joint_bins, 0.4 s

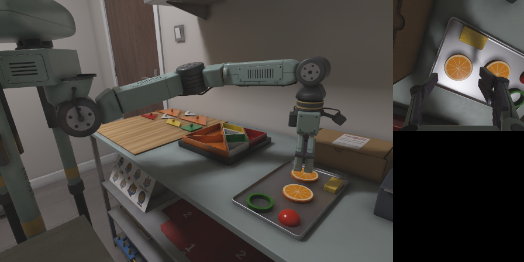R joints -22 101 92 68 80 93 -13, 842 -134 60, 0 0 -100, -54 -84 0, 86. Torso joints 620. Base. Camera 471 -673 369, 12 94 -33, 99 -15 -6

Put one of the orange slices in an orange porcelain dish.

127 127 128 130 128 127 127 182 128 128 128 128
